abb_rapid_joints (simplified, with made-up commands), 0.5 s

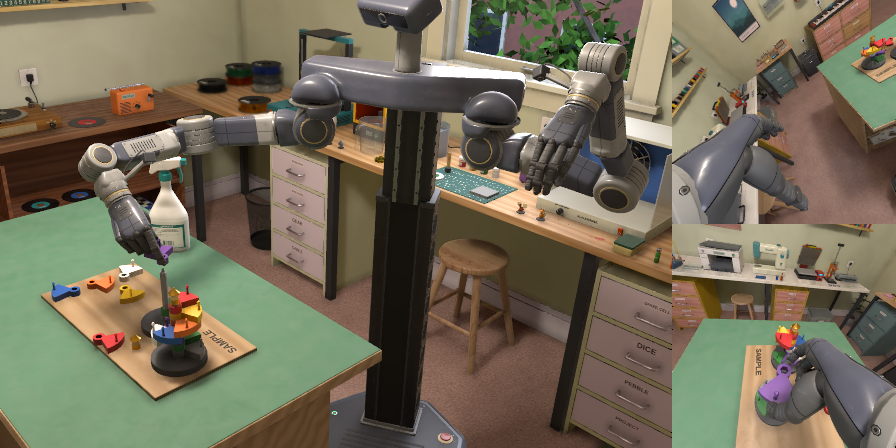R joints 75 82 -83 54 124 -89 -48, 459 -438 186, -26 37 -89, 81 58 0, 40, tips 15 9 124, 15 84 125, 6 45 63, -10 43 56, -22 42 51. L joints 72 88 -25 98 -83 115 -172, 373 339 437, 2 -5 -100, -92 38 -4, 96, tips 15 12 123, 21 -106 124, 4 -106 125, -13 -107 122, -28 -104 102. Torso joints 645. Base. Camera 1634 304 885, -87 -25 -42, -29 96 3
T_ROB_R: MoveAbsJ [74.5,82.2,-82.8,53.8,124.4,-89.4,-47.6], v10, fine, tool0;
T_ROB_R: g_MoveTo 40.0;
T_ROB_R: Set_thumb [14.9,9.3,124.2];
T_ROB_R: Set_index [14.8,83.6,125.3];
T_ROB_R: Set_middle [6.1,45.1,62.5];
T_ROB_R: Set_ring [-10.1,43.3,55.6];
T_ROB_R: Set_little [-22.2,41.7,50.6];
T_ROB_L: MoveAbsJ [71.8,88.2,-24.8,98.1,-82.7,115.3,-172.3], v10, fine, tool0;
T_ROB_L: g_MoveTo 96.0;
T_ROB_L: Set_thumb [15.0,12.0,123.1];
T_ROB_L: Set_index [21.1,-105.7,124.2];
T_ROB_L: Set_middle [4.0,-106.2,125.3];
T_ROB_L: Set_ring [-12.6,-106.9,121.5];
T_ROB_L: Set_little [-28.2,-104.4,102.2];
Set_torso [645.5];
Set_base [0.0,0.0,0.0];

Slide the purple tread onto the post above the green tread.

T_ROB_R: MoveAbsJ [74.0,81.5,-83.0,53.1,123.6,-89.3,-48.8], v20, fine, tool0;
T_ROB_R: g_MoveTo 24.4;
T_ROB_R: Set_thumb [15.9,21.8,123.3];
T_ROB_R: Set_index [16.3,71.8,124.4];
T_ROB_R: Set_middle [6.1,45.1,62.4];
T_ROB_R: Set_ring [-10.2,43.5,55.4];
T_ROB_R: Set_little [-21.6,41.9,51.3];
Set_base [-0.1,0.1,0.0];
